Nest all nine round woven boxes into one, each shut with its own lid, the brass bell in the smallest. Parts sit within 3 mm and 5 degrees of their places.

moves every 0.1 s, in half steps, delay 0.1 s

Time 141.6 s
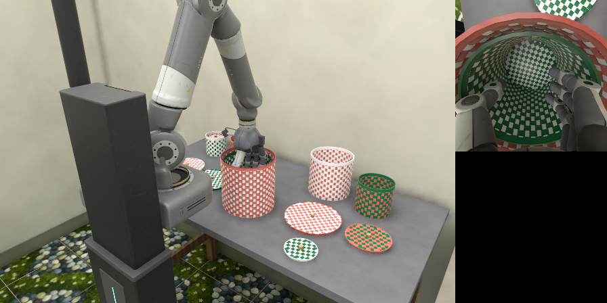C524 R514642532501600500556500583090t500436678i530543682m500549678r470544682e479496478

R500422500
R500428500
R500442500
R502460501
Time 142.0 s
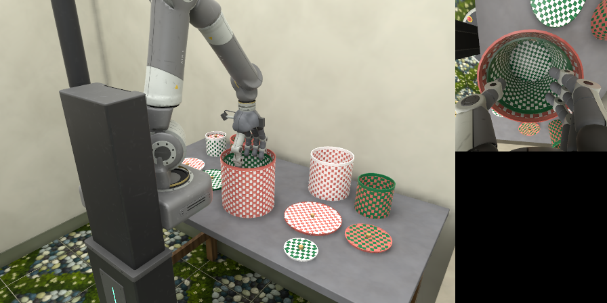C524 R514626532501600500556499583089t500436678i530543682m500549678r470543682e463493474

R502474501
R500486500
R500494500
R500498500
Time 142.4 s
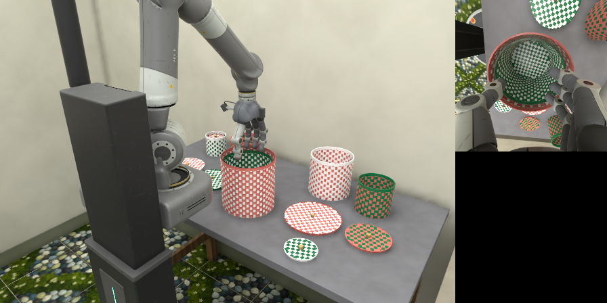C524 R514621532500600500556500583089t500436678i530543682m500549678r470543682e459492474

hold
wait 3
Rt500503498i500511497m500509500r500512497
Rt500495498i500515498m500517500r500521497
Rt500486498i500528497m500523500r500527498
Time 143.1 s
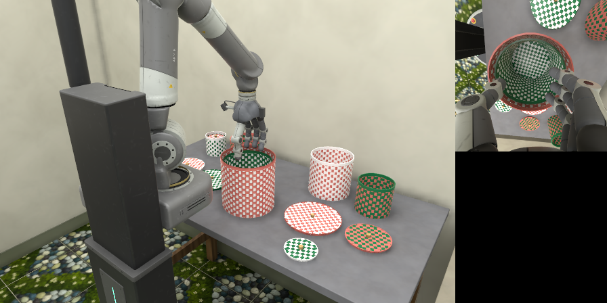C524 R514621532500600500556500583093t500438677i530548681m500554678r470549680e460492474

Rt500477499i500527498m500526500r500528498
Rt500474499i500527499m500525500r500527499
Rt500482499
Rt500493501
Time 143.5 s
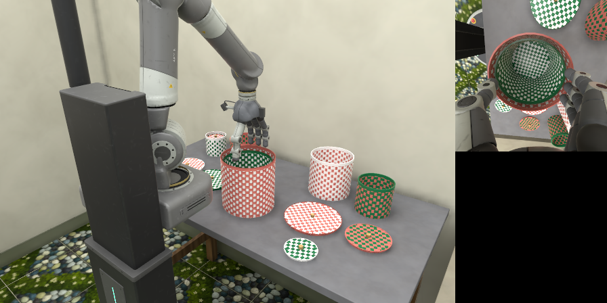C524 R514621532500600500556500583143t500416677i530578679m500583679r470581679e460492474

Rt500499501i500506499r500502500
Rt500498499
R502492501t500507499i500492499m500492500r500492500
R504478501t500510499i500488500m500488500r500488500
